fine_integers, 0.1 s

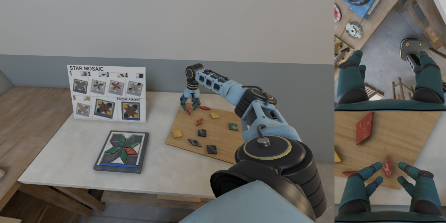R 484 -528 914, 0 1 -100, 65 76 1, 33, tips 18 -25 131, 19 24 131, -19 25 131, -19 -25 131. L 353 440 1159, 0 0 -100, 0 -100 0, 112, tips 19 66 131, 19 -66 131, -19 -66 131, -19 66 131. Base. Head -40 44. Camera 116 -53 1442, 55 -46 -70, -64 -77 0
48402,-52756,91428,-10832,-29403,-145,3258,1843,-2456,13112,1857,2423,13126,-1857,2464,13097,-1857,-2456,13105,35292,43999,115881,31411,-6,-27,11170,1858,6610,13104,1857,-6613,13101,-1857,-6613,13101,-1857,6612,13102,0,0,0,-6930,7689

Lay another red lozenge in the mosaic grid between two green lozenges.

48515,-53579,90253,-11225,-29304,-9,3262,1818,-2460,13132,1857,2497,13176,-1857,2451,13097,-1857,-2457,13102,35281,44037,115859,31411,-7,-27,11170,1858,6610,13104,1857,-6614,13101,-1857,-6613,13101,-1857,6612,13102,1,5,3,-6925,7690
